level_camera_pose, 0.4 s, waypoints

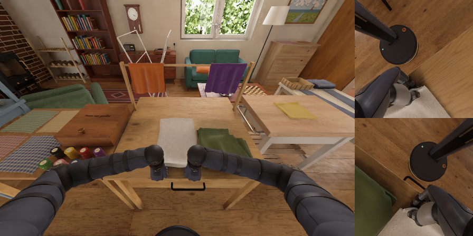R 89 604 297, 1 72 70, -1 70 -72, 0, tips 16 37 125, 22 49 125, 6 50 125, -13 51 122, -28 52 110. L -101 603 298, 1 72 69, 1 -69 72, 0, tips 16 -40 125, 21 -53 126, 4 -49 125, -13 -52 122, -29 -53 110. Base. Head 0 41. Camera 1439, 0 66 75, 100 0 0
R522651324501572570499570428000t500500500i500500500m500500500r500500500l500500500 L475651324501572569501431572000t500500500i500500500m500500500r500500500l500500500 B500500500 E500500

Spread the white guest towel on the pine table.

R522651324501572569499569428039t499483500i499524501m497523500r501521500l500522500 L475651324501572569501431572039t499520499i500480499m501475500r500479500l502479499
